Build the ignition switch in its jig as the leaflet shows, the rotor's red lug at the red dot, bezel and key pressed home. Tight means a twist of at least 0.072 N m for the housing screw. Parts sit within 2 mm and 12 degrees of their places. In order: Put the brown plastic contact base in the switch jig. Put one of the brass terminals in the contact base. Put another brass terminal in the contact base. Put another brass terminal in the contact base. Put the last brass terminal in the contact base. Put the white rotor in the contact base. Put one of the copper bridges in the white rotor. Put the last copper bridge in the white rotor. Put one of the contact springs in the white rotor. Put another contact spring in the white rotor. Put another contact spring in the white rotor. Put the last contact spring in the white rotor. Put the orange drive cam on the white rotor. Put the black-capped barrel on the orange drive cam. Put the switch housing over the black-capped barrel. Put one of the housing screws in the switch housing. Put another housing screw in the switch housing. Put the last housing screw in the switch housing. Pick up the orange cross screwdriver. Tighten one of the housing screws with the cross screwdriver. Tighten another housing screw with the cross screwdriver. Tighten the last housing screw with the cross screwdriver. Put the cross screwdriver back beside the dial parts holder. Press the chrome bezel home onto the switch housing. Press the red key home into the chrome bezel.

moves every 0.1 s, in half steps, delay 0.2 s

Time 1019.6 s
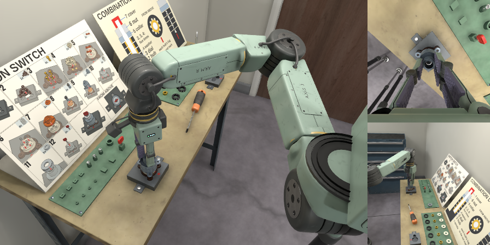C545 R482640356500600500459500591023e563588397

R500508502
R500508500
R500508500
R500506500
hold
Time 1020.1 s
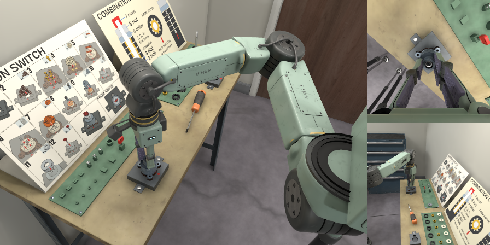C545 R482642356500600500459500591023e563589397

hold
R500500500500500500510
hold
hold
R500498500
hold
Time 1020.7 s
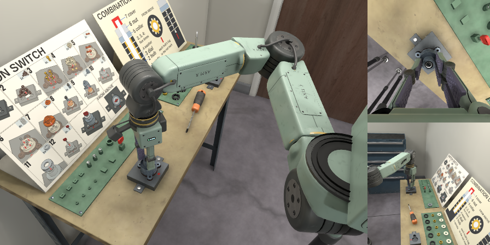C545 R482643356500600500459500591033e563589397

hold
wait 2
R500490500
R498476500
R480466501500496498500
R458466503500492498500
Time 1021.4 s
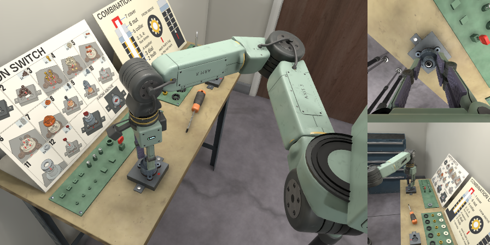C545 R482641356500600500459500591033e563589397

R428478504502486498500
R406492506504482496484
R396500506504478496500
R394504507504476496500
R396510508504474496500
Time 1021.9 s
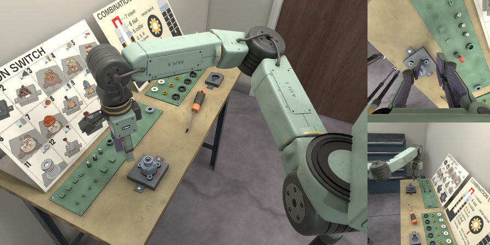C545 R466635357503600501449501586030e549585394

R396522506504474496500
R414540507506478498500
R438552506504484500500
R464554504502490500500
R482546501502494502500
